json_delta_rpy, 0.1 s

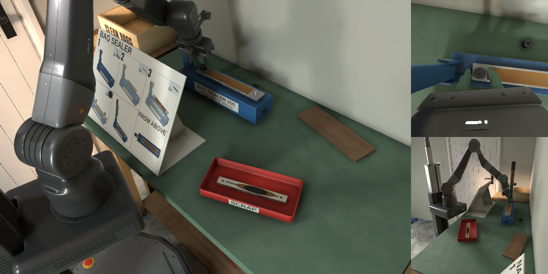R 571 287 105, 30 16 -94, 49 -87 0, 40. Base. Camera 144 -604 736, 29 64 -71, 87 -48 -7

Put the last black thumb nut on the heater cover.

{"arm": {"position": {"x": 7.4, "y": -5.2, "z": 6.5}, "rotation": {"roll": -1.0, "pitch": 0.4, "yaw": 4.7}}}
